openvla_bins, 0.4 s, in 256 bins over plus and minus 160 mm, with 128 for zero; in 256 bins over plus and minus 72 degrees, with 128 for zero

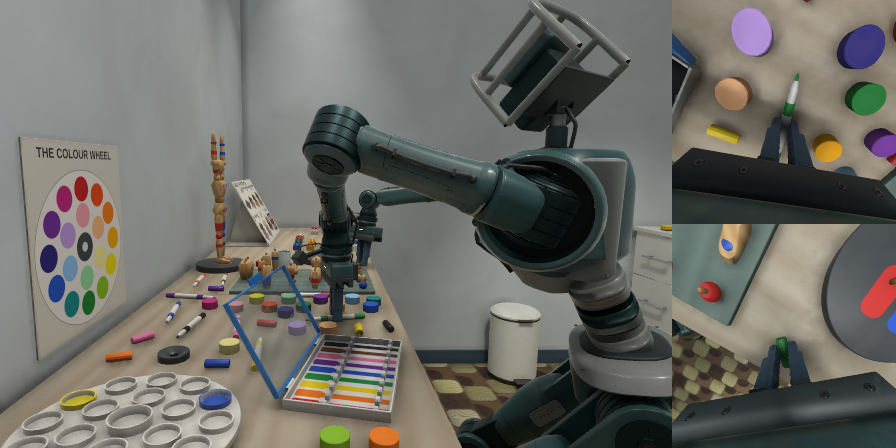R 87 126 1471, -13 99 0, -71 -9 70, 14. L 1 196 951, 0 99 12, -22 -11 97, 11. Base. Camera 331, 1 -99 -13

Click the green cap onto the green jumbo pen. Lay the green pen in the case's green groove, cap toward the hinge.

128 98 107 127 120 130 0 133 95 128 130 139 125 1 128 128 128
